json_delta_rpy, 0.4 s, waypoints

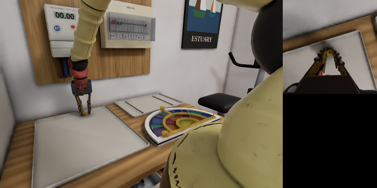R 786 -163 32, 21 -15 -97, -56 -83 0, 23. Base. Camera 92 251 361, 57 -76 -30, -80 -60 0

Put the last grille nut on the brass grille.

{"arm": {"position": {"x": -26.0, "y": 7.6, "z": 35.1}, "rotation": {"roll": 0.0, "pitch": -0.1, "yaw": 0.5}, "grip": 0.11}, "base": {"forward": 0.1, "left": 0.1, "turn_left": 0.0}}
